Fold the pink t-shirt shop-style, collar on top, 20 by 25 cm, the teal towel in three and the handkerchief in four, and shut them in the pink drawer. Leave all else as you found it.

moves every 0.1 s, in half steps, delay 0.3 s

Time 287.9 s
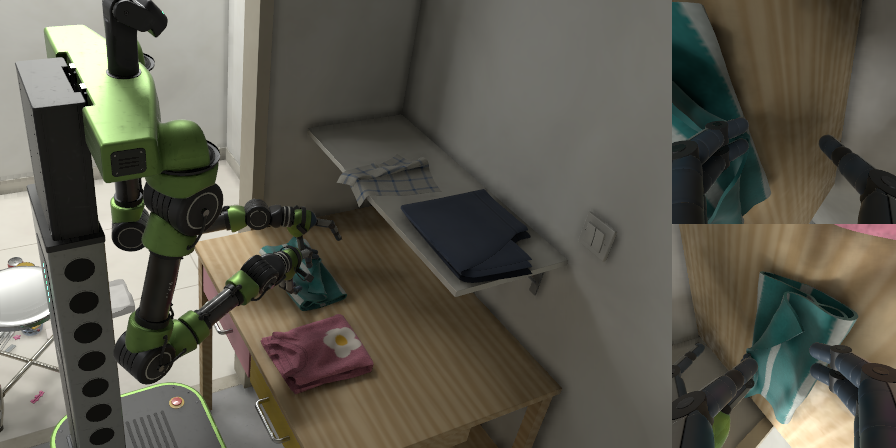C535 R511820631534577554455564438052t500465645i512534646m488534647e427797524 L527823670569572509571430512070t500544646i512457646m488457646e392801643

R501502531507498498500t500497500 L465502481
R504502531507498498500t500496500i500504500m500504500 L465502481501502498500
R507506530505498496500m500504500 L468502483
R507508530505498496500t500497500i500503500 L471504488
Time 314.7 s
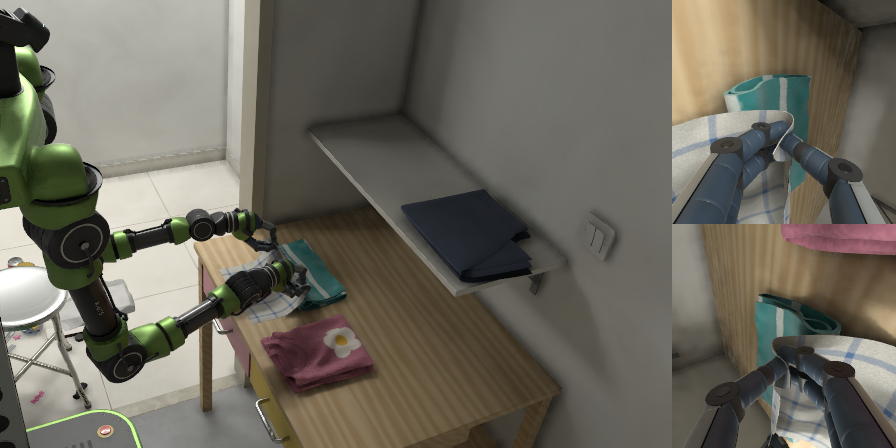C535 R512823625551566554453575453000t500496645i512502647m488504647e411800526 L489823668569567527563426522000t500503644i512496647m488497646e358801616

hold
R498496496500502500500
hold
hold
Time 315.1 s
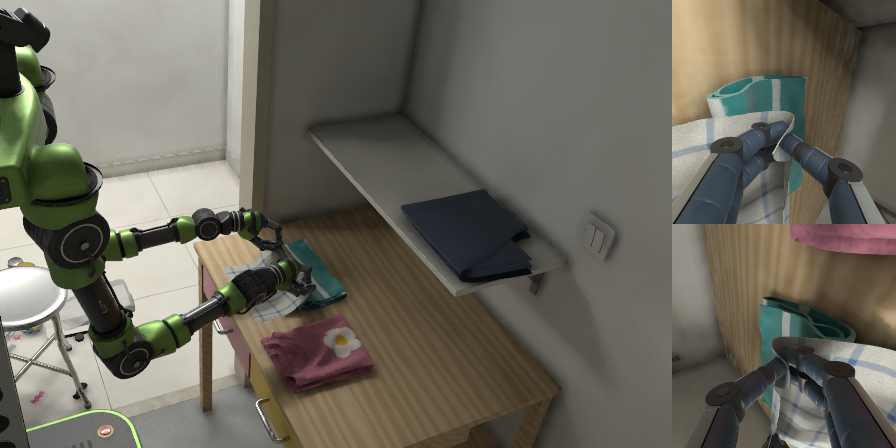C535 R515824626551567554453575453000t500496645i512502647m488504647e414799529 L492824670569567527563426522000t500503644i512496647m488497646e362800618

hold
hold
hold
hold
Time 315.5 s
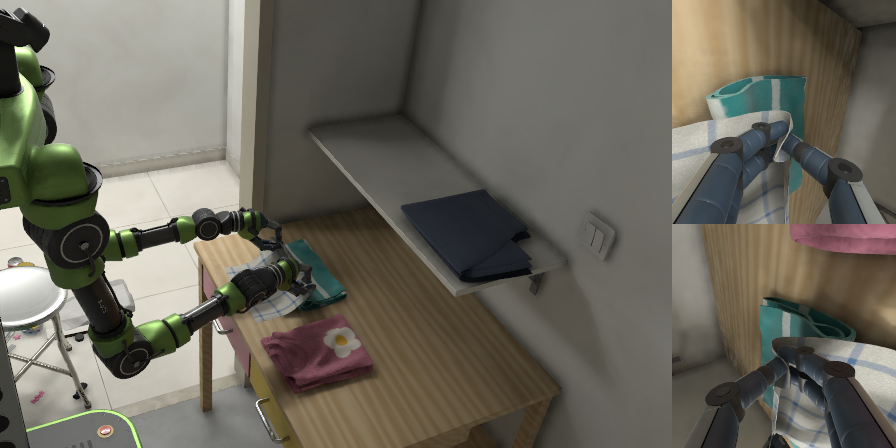C535 R514823626551567554452575454000t500496645i512502647m488504647e414799529 L492823670569567527563426522000t500503644i512496647m488497646e362800618

hold
hold
hold
R493492492 L490492497
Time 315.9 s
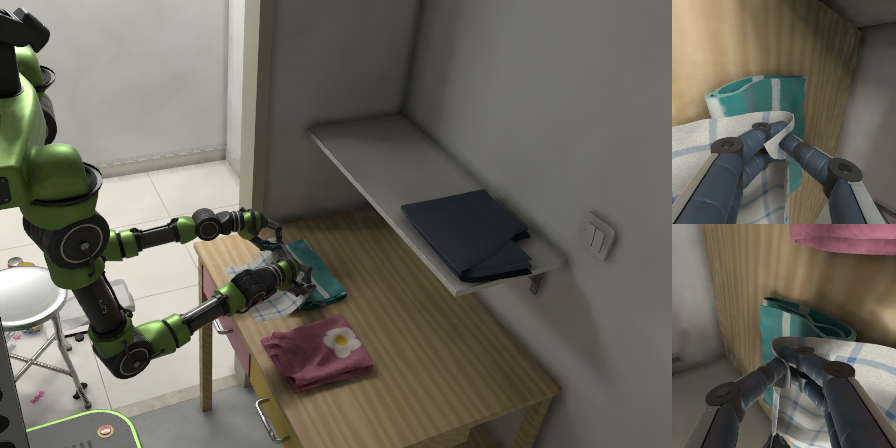C535 R515823626551567554452575454000t500496645i512502647m488504647e414799529 L492824670569567527563426522000t500503644i512496647m488496646e362800618

R486486489499498502500 L485486493500500503500
R480482487499496502500 L477480490
R477480485499496502500 L474478488500502503500
R475480483499496502500 L473480487499502504500
R473482482498498503500 L473482487499502504500
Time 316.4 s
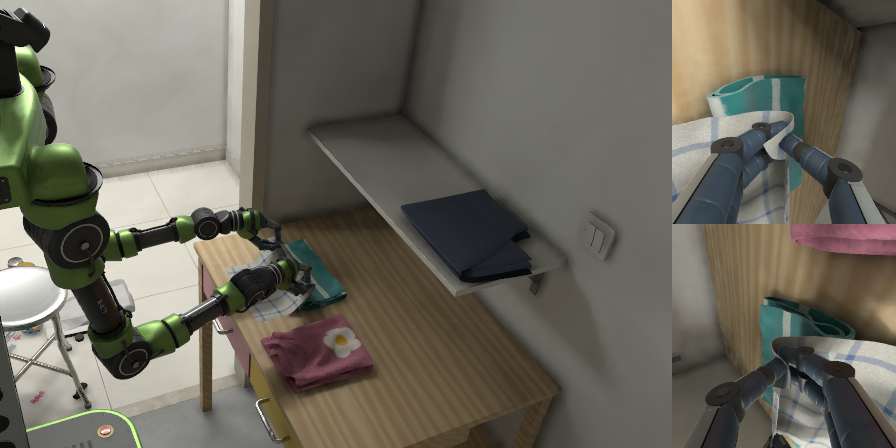C535 R514822626551567554452574453000t500496645i512502647m488504647e413799528 L491823669569568527564426522000t500503644i512496647m488496646e361800618

R472488481498498503500 L469488484499502504500
R470490480498496503500 L468490483499502504500
R466494479498496503500 L465494483499502504500
R464500478498496503500m500481490 L462500481498502506500
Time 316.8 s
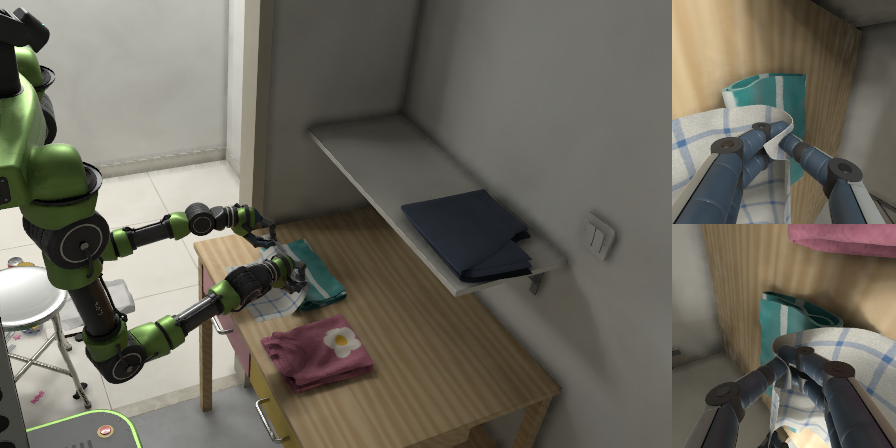C535 R509819623549568555452573452000t500496645i512502647m488504647e410800525 L487819667568569525566428522000t500503644i512496647m488496646e358801616

R461504478496498505500 L460504480496502505500
R460508477496498505500 L459508478495502506500
R460510477496496505500 L460510480496502505500
R461514475496496505500 L460514480496502505500
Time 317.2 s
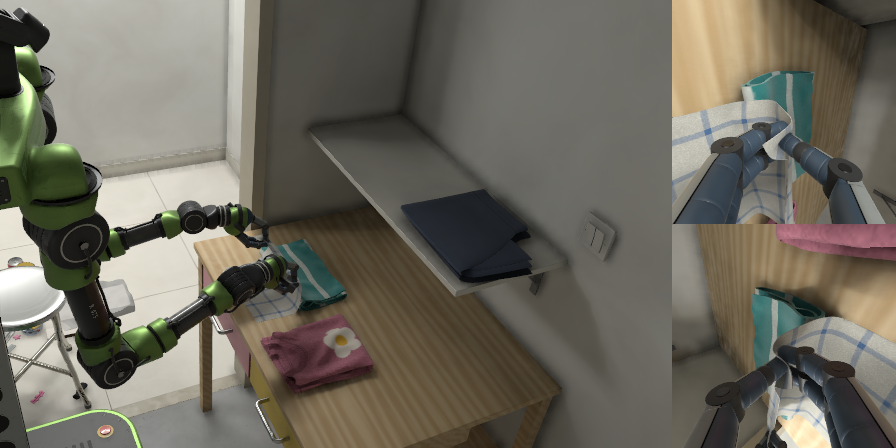C535 R504818620546570555452572450000t500496645i512502647m488504647e407801522 L481818664566571524568430522000t500503644i512496647m488496646e353801614

R464514478496498505500 L465514480498502506500
R467516480496498505500 L466516482
R471518483 L469518484499500504500
R472522484498498503500 L469522484498500506500
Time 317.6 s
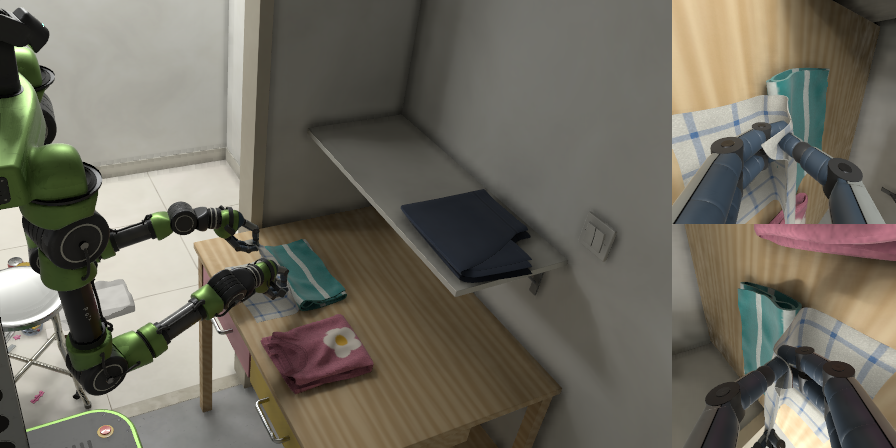C535 R497821616543572554451569447000t500496645i512502647m488504647e402801518 L474821660564574521570433523000t500503644i512496647m488497646e347801612

R474524485498498503500 L473524487
R474526485496498505500 L474526488496500505500
R478528486 L479528489498500503500
R481528488496500502500 L480528490499500504500
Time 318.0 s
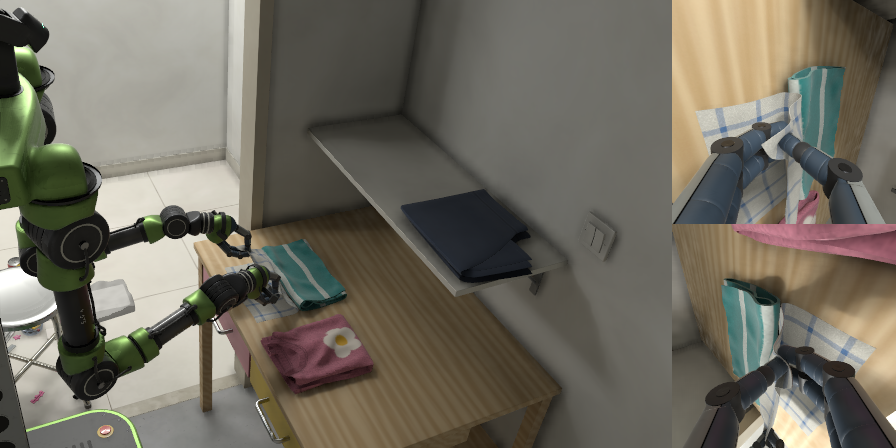C535 R492824613541574554449567446000t500496645i512502647m488503647e398801514 L469824657562576520573435523000t500503644i512496647m488497646e342801610

R483528489496500502500 L482528491499500504500
R484524491496500502500 L485524493
L489514494499500502500
R494506495
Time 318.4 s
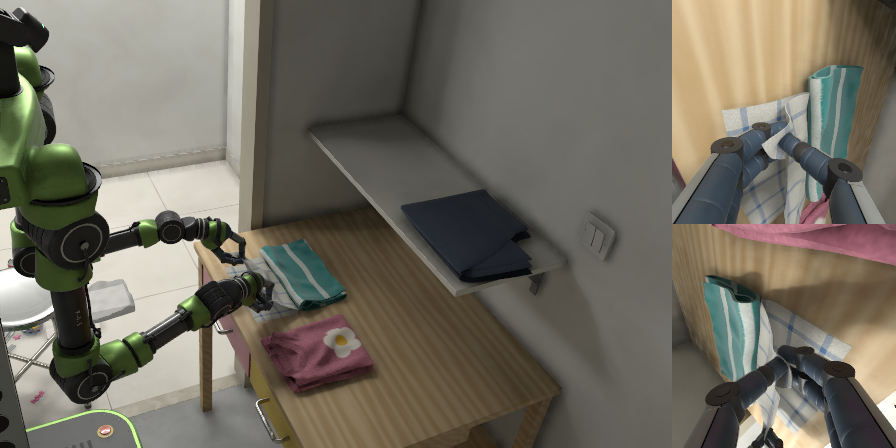C535 R488829611539576553448565444000t500496645i512502647m488503647e396801512 L465829655560578519574437524000t500503644i512496647m488497646e339801608

hold
hold
hold
R498504496499500502500 L496506499499500502500
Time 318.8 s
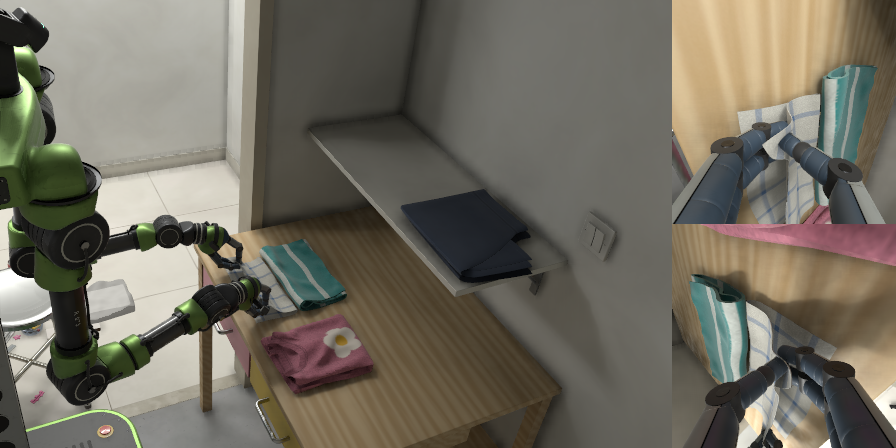C535 R487833610538577551448564443000t500496645i512502647m488503647e395801511 L464833654559579518575439524000t500503644i512496647m488497646e337801608

R496510495 L494512501
R495516494498500503500 L493516500499500504500
R493516492498500503500 L492516501
R492514491 L490514500499500504500
R490512490496500502500 L488510499
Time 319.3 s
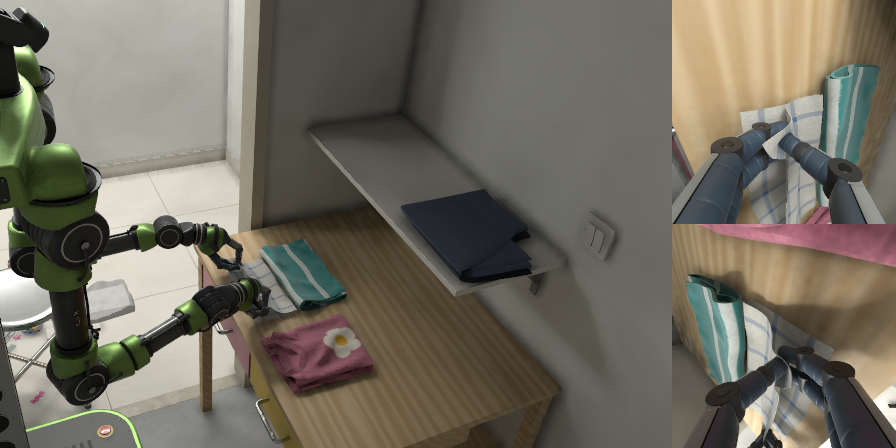C535 R486834610537577551447563443000t500496645i512502647m488503647e395801511 L463834654558579518576439524000t500503644i512496647m488497646e337801608

R487506490497500500500 L485504496
R486502489 L484502495
R484500488 L480500493
R484500488 L480498493
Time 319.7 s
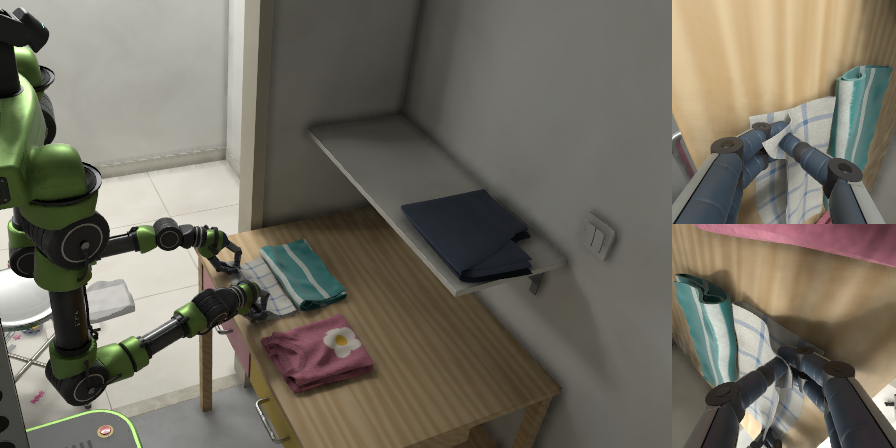C535 R485836609536579550446561442000t500496645i512502647m488503647e394801510 L462837654556581517577441525000t500503644i512496647m488497646e337801608

R484498488500498500500 L480496493
R484498488 L482498494
hold
hold
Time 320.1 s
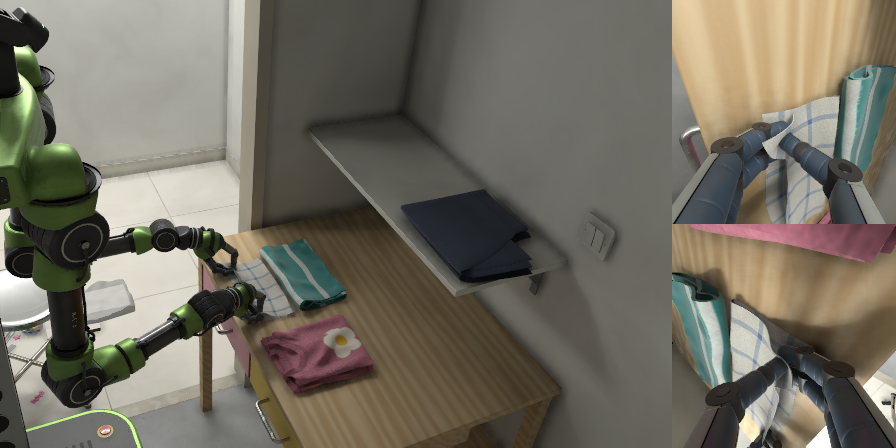C535 R483837608536579550446561442000t500496645i512502647m488503647e393801508 L460837652556581517577441525000t500503644i512496647m488497646e335800607

hold
hold
R498496496498500499500 L496494502
R498492496 L494492501
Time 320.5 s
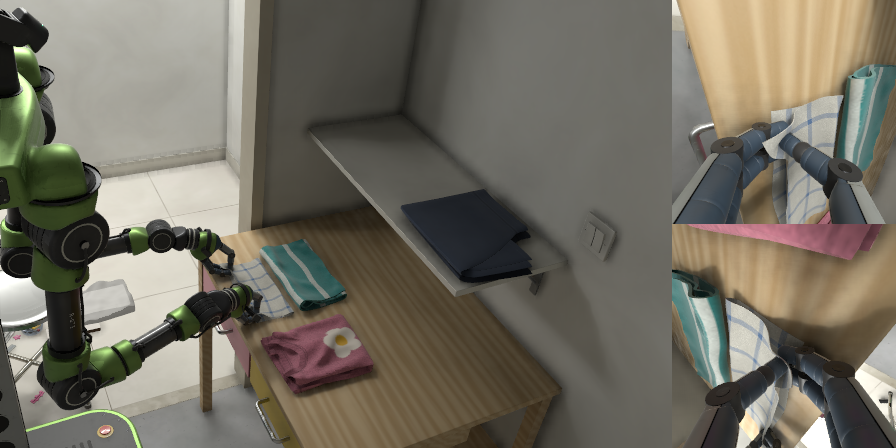C535 R481837607535579551447561442000t500496645i512502647m488503647e391801507 L458837651556581517577441525000t500503644i512496647m488497646e333800606

R496492495 L494490501
R496492495m500482490 L494492501
R495494494497498500500t500516490i500487492m500488493 L493494500500500503500t500485491i500513492m500512493
R493494490495498504500t500506497i500496497m500496498 L488496499498500506500t500496498i500504497m500503498
R491496488495498504500t500490500i500511500m500510500 L487496497498502506500t500511501i500491499m500490500
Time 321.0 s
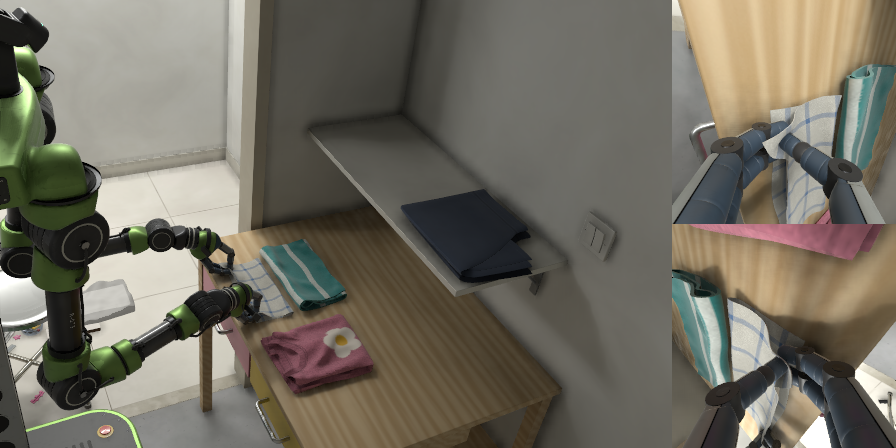C535 R481836607535579550447561441000t500496645i512502647m488503647e391801507 L458836651556581517577441525000t500503644i512496647m488497646e332800606

R491496488495498504500t500495501i500505500m500505501 L487494497498502506500t500507502i500496500m500495501
R490496490495498504500t500487500i500513499m500513500 L487494497500502507500t500516501i500488499m500487500
R490494493496498505500t500495500i500505500m500505500 L488494496498502506500t500506500i500495500m500495500
R490496493496498505500t500491500i500510500m500510500 L489496494498500506500t500509500i500491500m500491500
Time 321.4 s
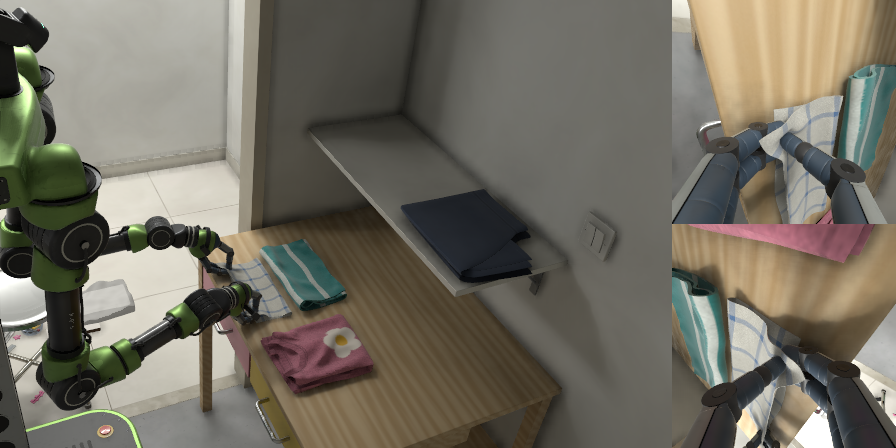C535 R480836606533581549447559439000t500491645i512507647m488507646e391801507 L456836651554583516579444525000t500508645i512492646m488492646e332800606

R492496491496498505500t500497500i500504500m500504500 L489496494498500506500t500503500i500496500m500496500
R489494491496498502500t500494500i500507500m500507500 L488494493t500506500i500493500m500494500
R489492491496498502500i500504500m500504500 L486492495499502504500i500496500
R487494490496498502500t500495500i500505500m500505500 L483492492499502504500t500504500i500495500m500495500
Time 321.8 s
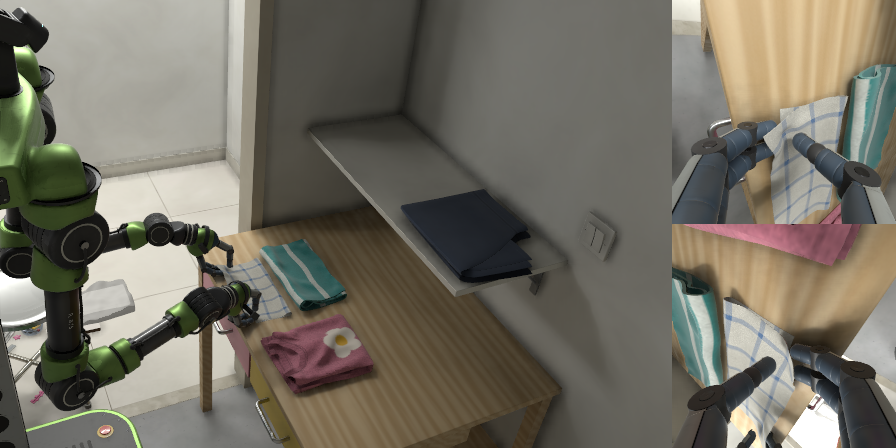C535 R478835604530583547446556437017t500482646i512516647m488516647e391801506 L454835650551585514581447525018t500518646i512484646m488483646e332800606

R486494489498498503500t500496500 L483492492498502503500t500504500i500496500m500496500
R481492488498496503500i500503500m500503500 L480492490498502503500
R477490487498496503500t500498500i500503500m500503500 L479490489499502504500i500498500m500498500
R475488486m500502500 L474490488t500501500
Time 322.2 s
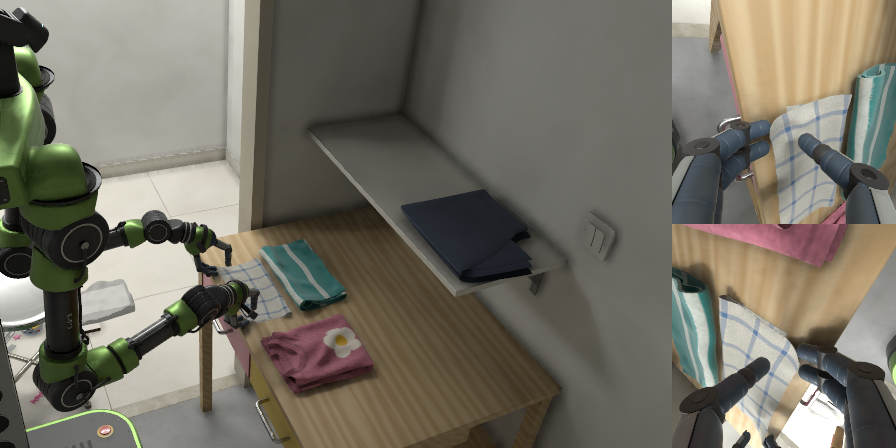C535 R476834603529584545446553435028t500477646i512522646m488522647e390801506 L452834649548587513583450525028t500523646i512478646m488478646e331800605

R477490485497498500500t500499500 L474490488499500504500m500499500
R483494489497498500500 L482492491i500499500
hold
hold
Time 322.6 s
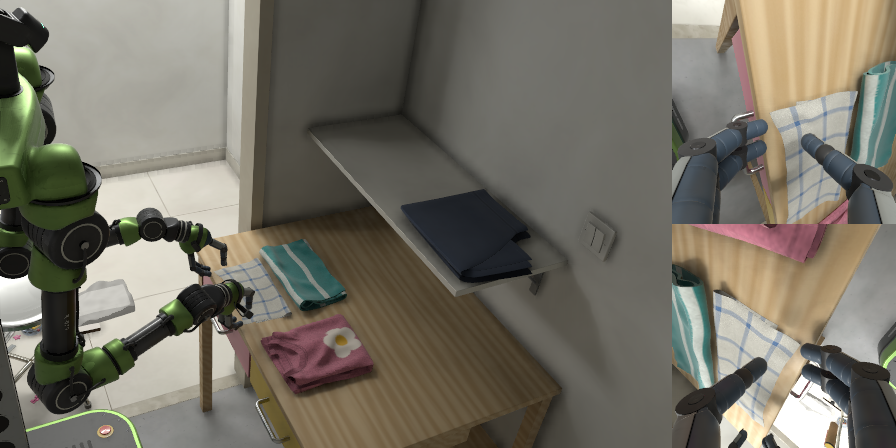C535 R473833601526586545446551433033t500474646i512525647m488525647e388800504 L448833647546588512584452524033t500526646i512476646m488476646e328799604

hold
hold
R506494505504500498500 L508496503501500496500
R513490513506502495500 L517492508503500492500
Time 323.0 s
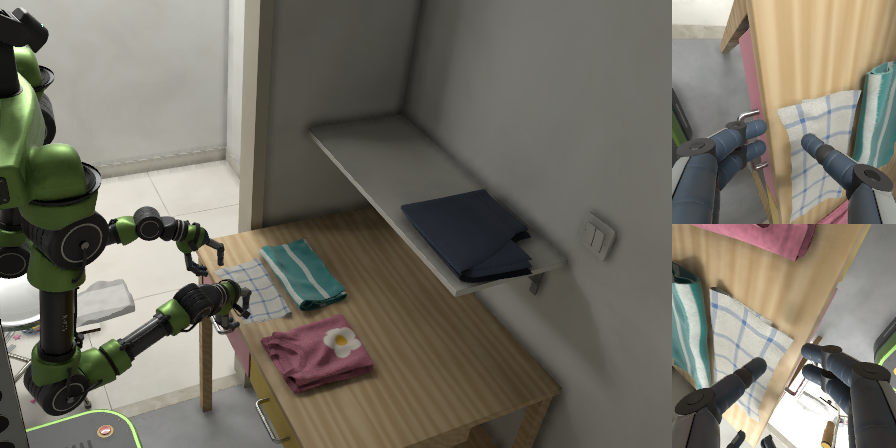C535 R471832600526586544447551432034t500474646i512525647m488525647e387800502 L446832647545588512585453525034t500526646i512475646m488475646e326799603

R521488519509504492500 L524490511504498488500
R525488519509504492500 L530490513505498486500
R529490522509504492500 L535492514504498488500
R531492521509504492500 L538494516504498488500
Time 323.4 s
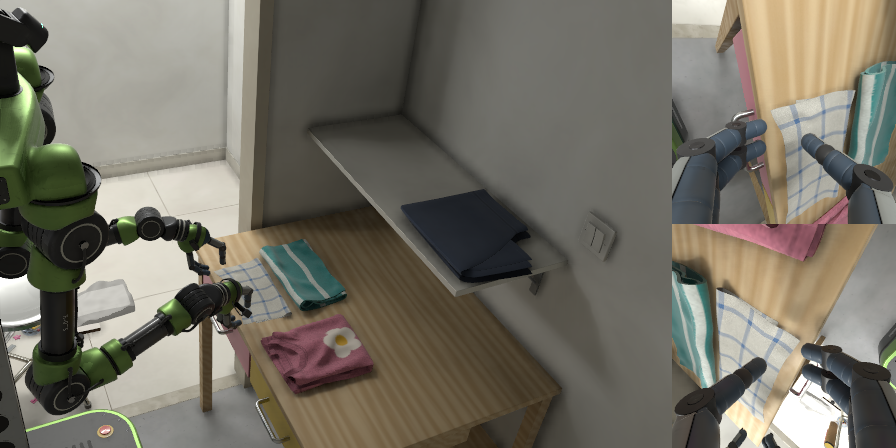C535 R473831601528584546447553434034t500474646i512525647m488525647e387800503 L448831648548587513583450524034t500526646i512475646m488475646e327799604

R536496525508506493500 L541496519503498490500
R541498526506506495500 L547498521503498490500
R543502526505506496500 L549502522503498492500
R542504524505504496500 L549504522
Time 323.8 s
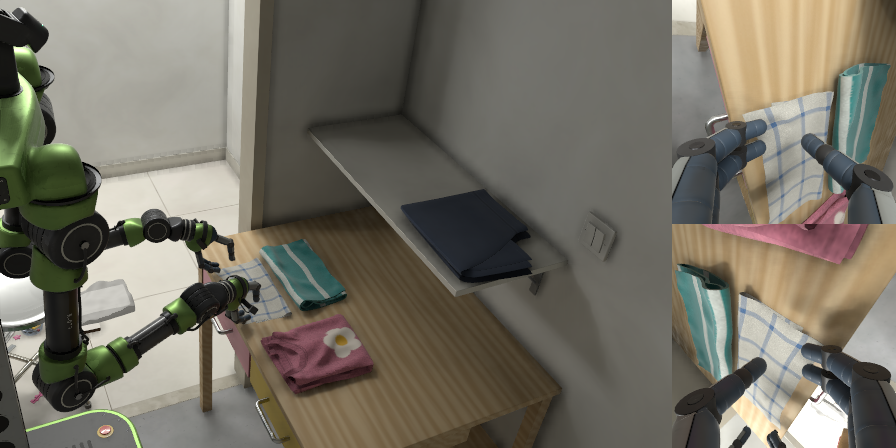C535 R479830605533580550448559438034t500474646i512525647m488525647e390801505 L455830651554582516579443524034t500526646i512475646m488475646e331800605

R534506521502504497500 L539506518502498497500
R525508514 L530506513
R516510509499502502500 L517510508500500500500
R511512506 L511512506499500502500
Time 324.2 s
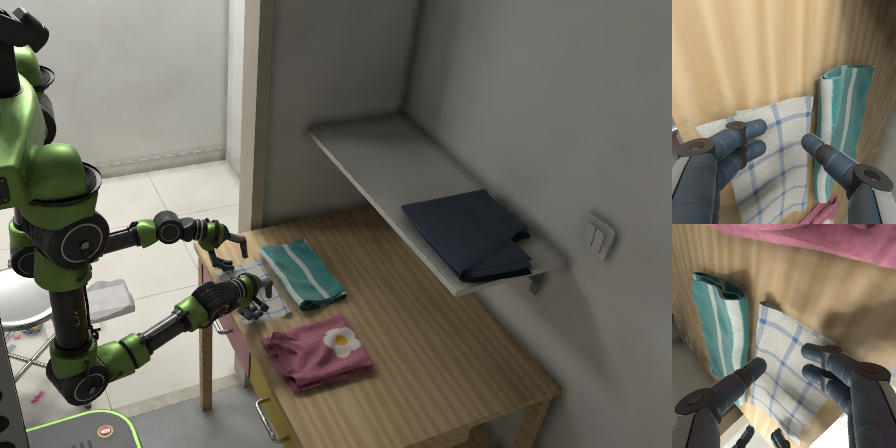C535 R487830610536578551448562442034t500474646i512525647m488525647e395801511 L464831655557580518576440524034t500526646i512475646m488475646e338801608

R506512505499500502500 L506514502
R503514502499500502500 L504514501498500503500
hold
hold
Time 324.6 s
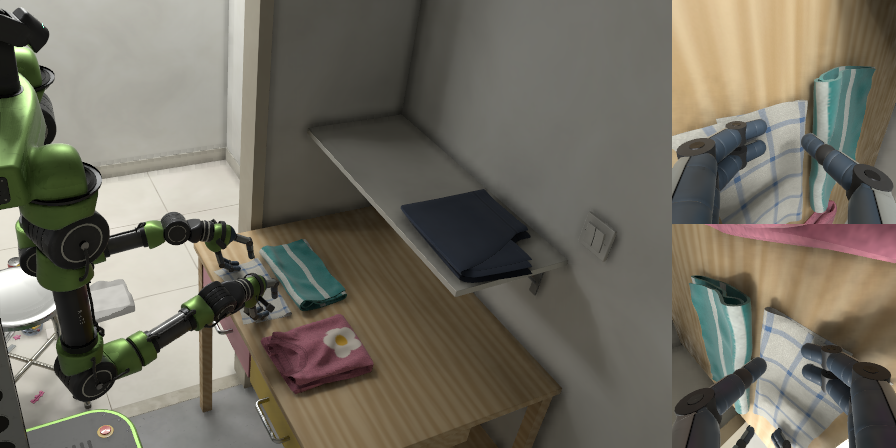C535 R490833612536578550447562442034t500474646i512525647m488525647e398801514 L468833657557580518576440524034t500526646i512475646m488475646e342801610

R498500499 L498500499
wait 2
R492500497 L492498497
R485500493497500500500 L486498492
R479500489497498500500 L480498490502500501500
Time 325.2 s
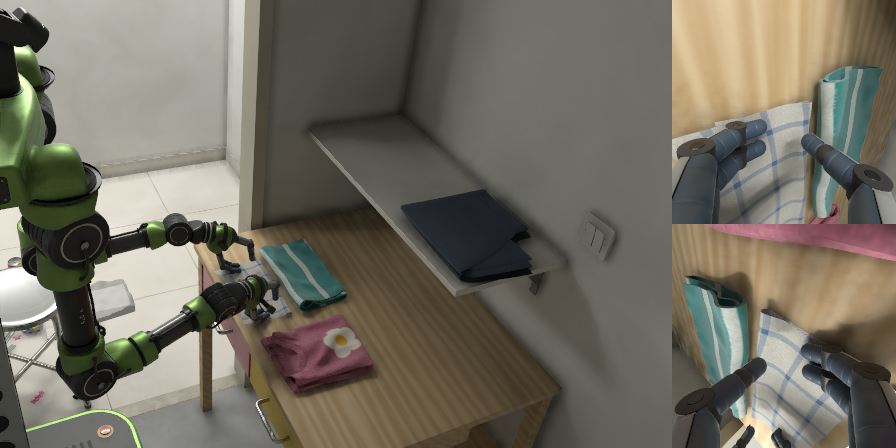C535 R490834613536579550446561442034t500474646i512525646m488525647e399801514 L468834657556581517577441525034t500526646i512475646m488475646e344801610

R477498487 L477500487500500503500
R474498488499498502500i500501501 L474500488
R473498487499498502500 L474500485499502502500
R473500487499496502500 L474498485499502502500
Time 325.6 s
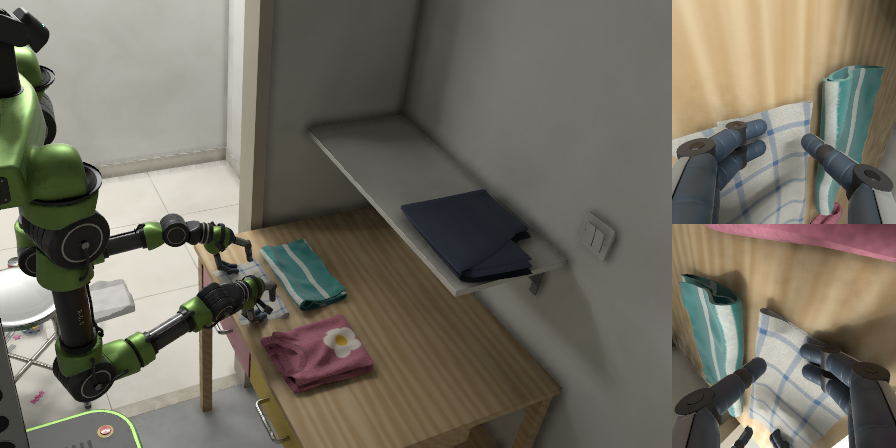C535 R488834611535580549446560441034t500474646i512524646m488525647e397801513 L466834655556581517577442524034t500526646i512475646m488475646e342801610

R474500488i500501500 L474498485
R476500489 L477498487499500502500
R480498490499498502500 L480500490
R488498493i500502500
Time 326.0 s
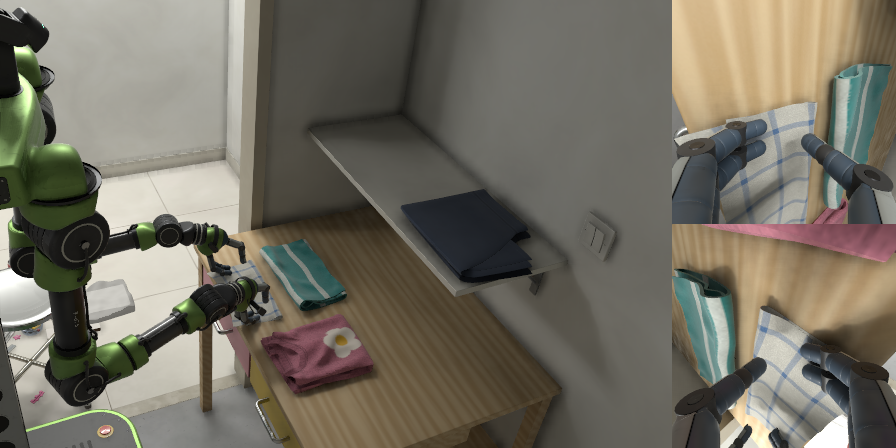C535 R483834609534580549447559440034t500474646i512524647m488525647e394801510 L462834653555582516578443524034t500526646i512475646m488475646e337801608

hold
L497498498
hold
hold
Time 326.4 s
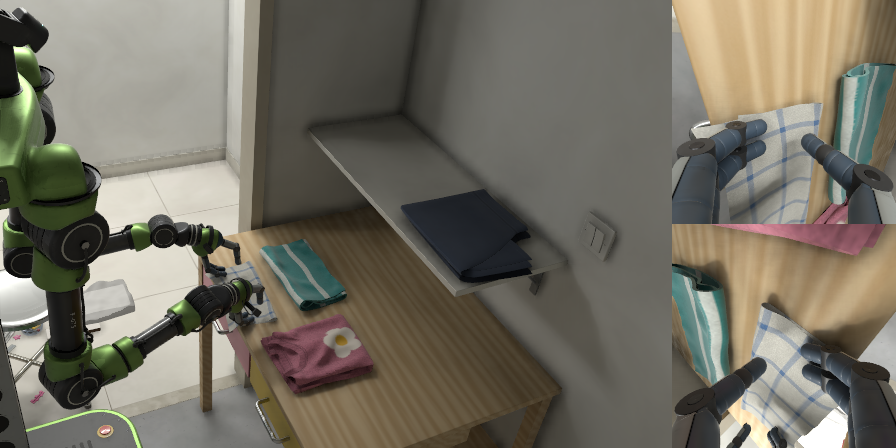C535 R480834608533581549447559439034t500474646i512525647m488525647e392801508 L459835651554582516579443525034t500526646i512475646m488475646e334800607

hold
R498500499
R498496499501500498500 L500496500
R497490498 L498490499501500498500
R497484498502500497500 L497482498
R497480498502500497500 L495480496502502497500
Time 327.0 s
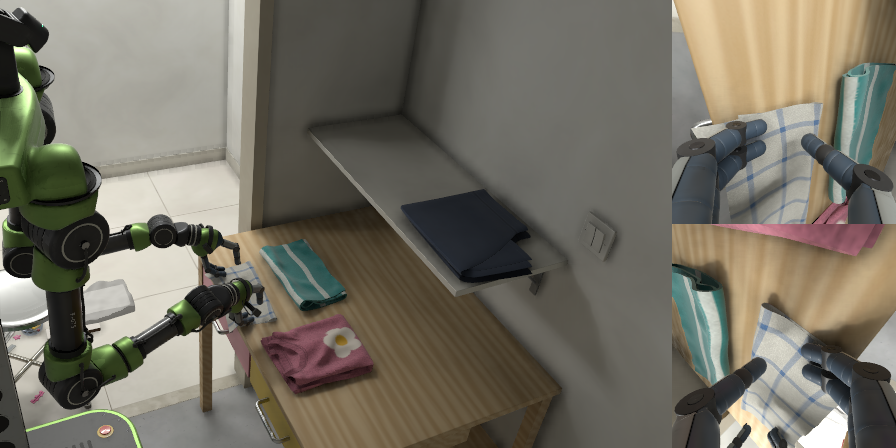C535 R480834608533581549447559439034t500474646i512525646m488525647e392801508 L458835651554582516579443525034t500526646i512475646m488475646e334800607

R494480498504500498500i500499500 L494482498
R492484497 L492486497502500497500
R486490492502500497500t500499500i500501500m500501500 L486488495t500501500i500499500m500499500
R477494487502498497500i500501500 L477492487501500496500
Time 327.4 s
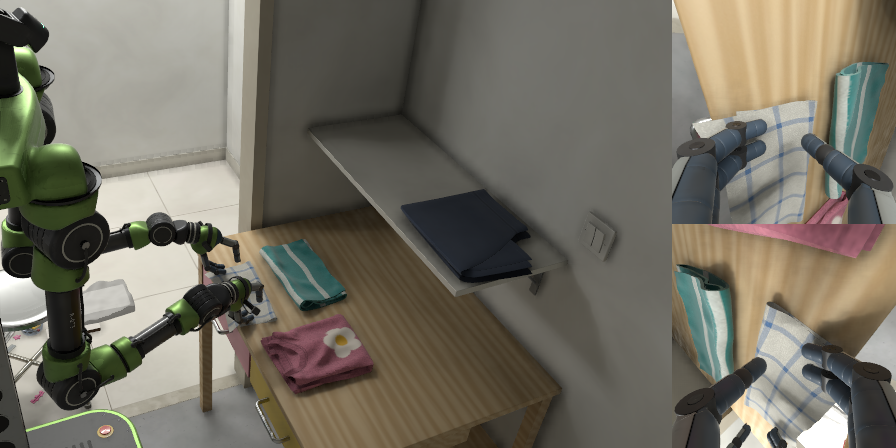C535 R480832607534580550448560439034t500474646i512526647m488525647e391801507 L458832651555582516578442524034t500526646i512475646m488475646e333800606

R462496481504498495500t500497500i500503500m500503500 L463496479502500494500t500503500i500497500m500497500
R451494475504496491500 L449496474504500491500
R442496471506496489500t500496500i500503500m500504500 L442496471504500491500t500504500i500496500m500496500
R442494471507496490500 L443494469506500489500
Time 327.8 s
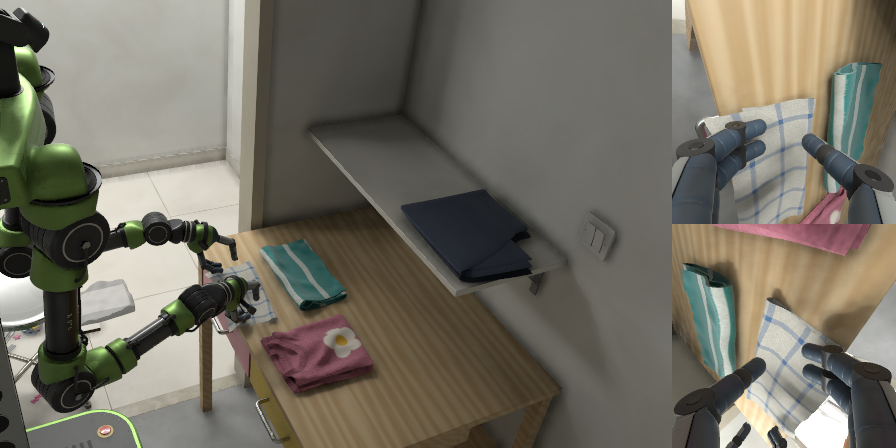C535 R477830606535578552449562440036t500473646i512526647m488526647e389800505 L455830650557580517577441523035t500527646i512474646m488475646e331800605

R449496474507498490500t500497500i500503500m500503500 L449496474506500489500t500503500i500497500m500497500
R460500480506498492500 L460500480504500491500
R469508484506500492500t500498500i500503500m500502500 L471506485503498492500t500502500i500498500m500498500
R477514487505500494500 L479514489502498494500
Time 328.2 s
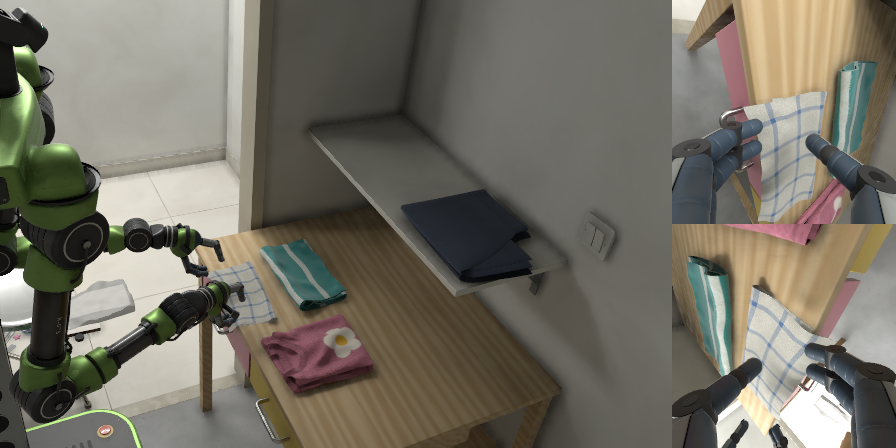C535 R467829601538574555454567442043t500469646i512529647m488530647e382798496 L446829645562576520573435521043t500531646i512470646m488471647e319796601

R480520490504500495500t500498500i500502500m500502500 L482522491502500494500t500502500i500498500m500498500
R483526492502500497500t500499500 L485526493501500496500
R488528493502500497500t500499500 L488530493501500496500
R491528496i500501500 L492528497m500499500
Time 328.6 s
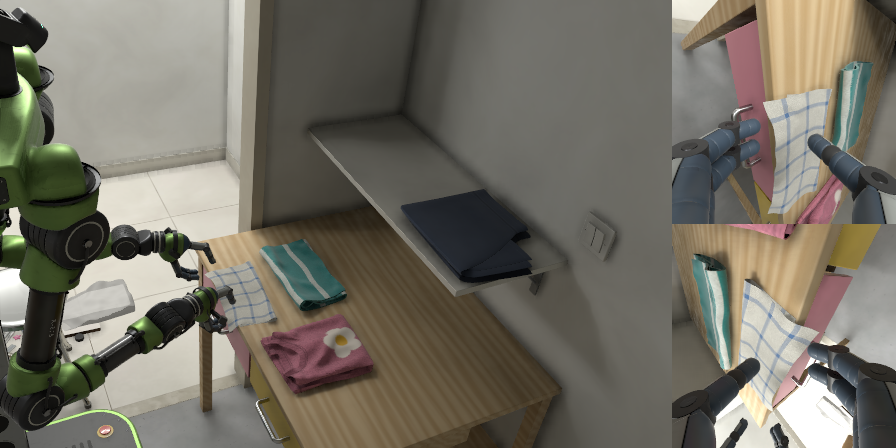C535 R462831598542570558458571444047t500467646i512532647m488531647e378796489 L440831642565573522570431520047t500533646i512469646m488469647e311793600

R495522496501502498500 L494522498
L497512500
L499504502500500500500
L500500500
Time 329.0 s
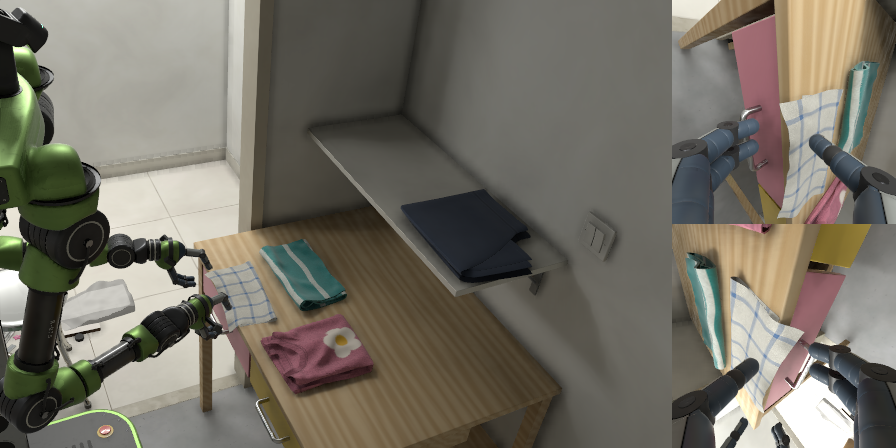C535 R460836597543569558459572445049t500466646i512533647m488533647e378795487 L438836641567571522568430520049t500534646i512467646m488468646e309792599

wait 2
L504502508498500503500t500502500i500498500m500498500
L510502513498500506500t500503500i500497500m500497500
L515504517497502508500
L516506515496504509500t500502500m500498500
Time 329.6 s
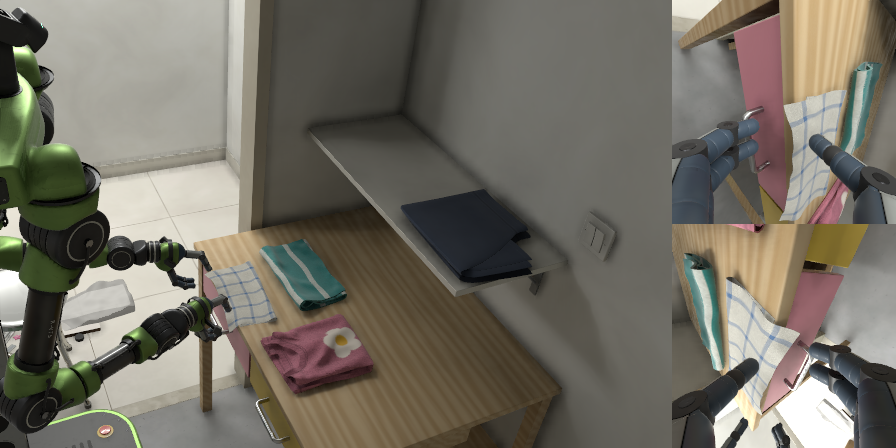C535 R460836597543569558459573445049t500466646i512533647m488533647e378795486 L438837641567571522568430520049t500534646i512467646m488467646e309792599

L516506515496506509500
L515506517497506508500
L518508516497504508500
L518510516497500508500
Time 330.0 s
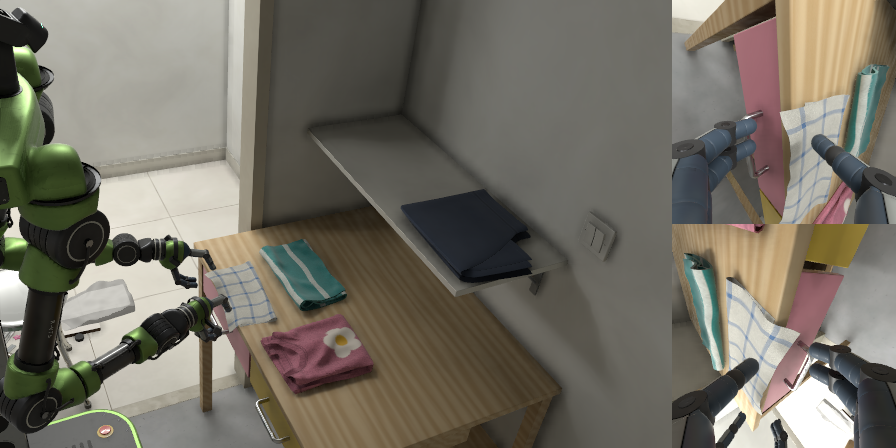C535 R460836597543569558459573445049t500466646i512533647m488533647e378795486 L441838644563574521571433522054t500536646i512465646m488465646e313794599

L519512515497500508500
L517514513497498508500
L514514511497498508500
L508516506498498506500
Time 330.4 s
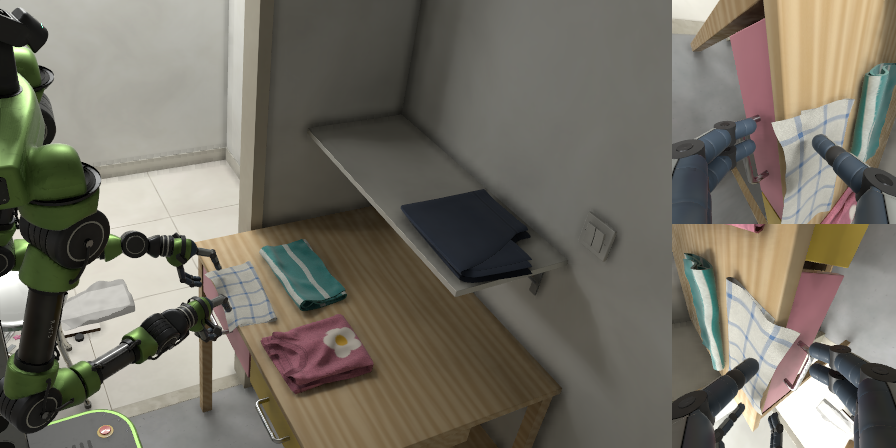C535 R460836597543569558459573445049t500466646i512533647m488533647e378795486 L444839646560578518575438521055t500537646i512465646m488464646e318796600

L503512502499500504500
L500510500500500503500
L497506500
L494504498
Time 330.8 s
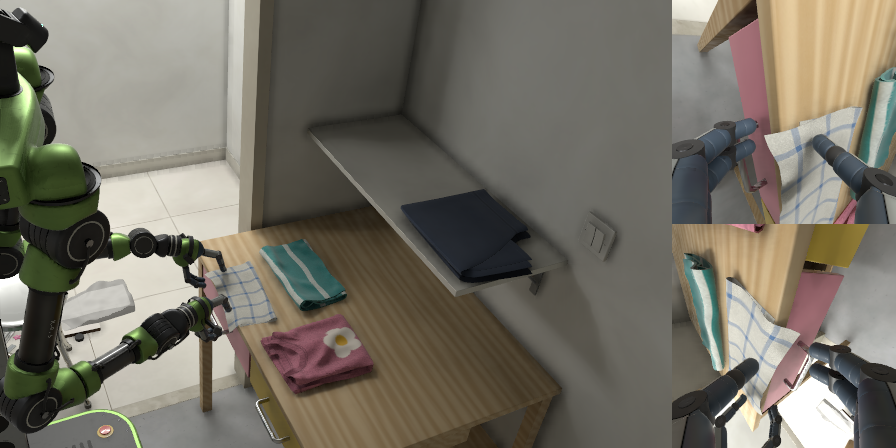C535 R460837597543569558459573445049t500466646i512533647m488533647e378795486 L446842648556581517578441523055t500537646i512465646m488464646e323798601

L491500496499500502500
L489500494
L488500493
L486500492
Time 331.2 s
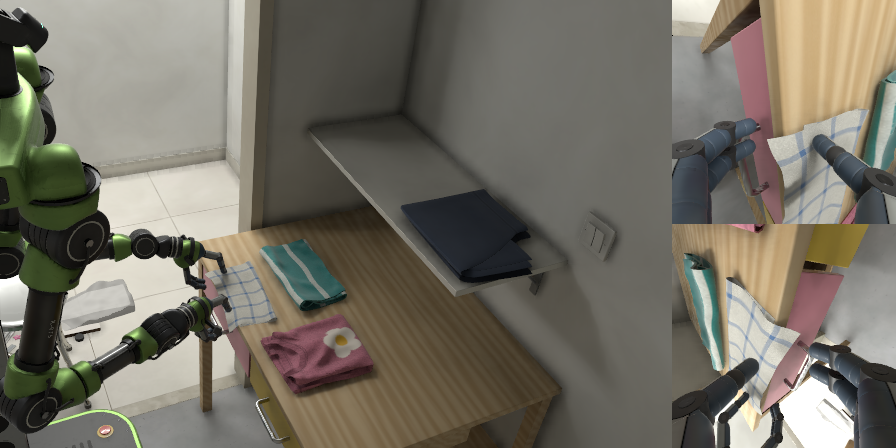C535 R460836597543569558459573445049t500466646i512533647m488533647e378795486 L446844649555582517578442523056t500537646i512465646m488464646e323798602

L483500492
L483500492t500498500
hold
hold
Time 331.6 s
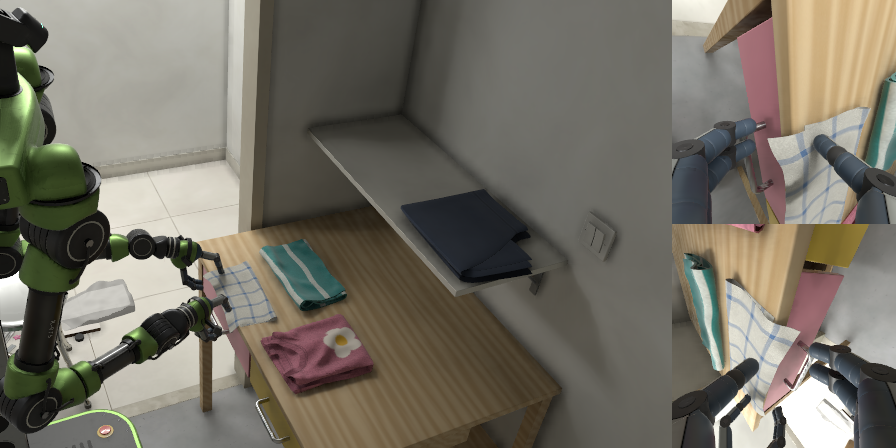C535 R460837597543569558459573445049t500466646i512533647m488533647e378795486 L444844647555582516579443523057t500538646i512465646m488464646e321797601

L498500499
hold
hold
R502508501501500498500t500499500i500501500m500501500 L498498499501500498500i500499500m500499500
R505514504504502498500t500498500i500502500m500502500 L500494497502498494500i500498500
